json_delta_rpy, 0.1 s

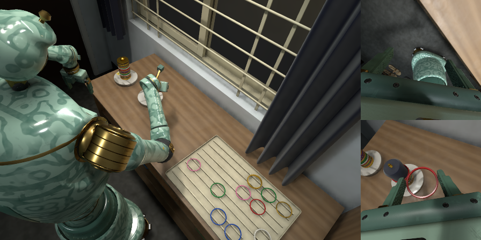R 614 -76 185, 71 18 -68, 25 -97 1, 67. L 423 279 166, 1 0 -100, 17 -98 0, 110. Base. Camera -132 -501 980, 58 23 -78, 42 -90 5

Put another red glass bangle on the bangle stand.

{"right": {"position": {"x": 9.9, "y": 20.7, "z": 0.8}, "rotation": {"roll": 0.0, "pitch": 0.0, "yaw": 3.5}, "grip": 0.58}}
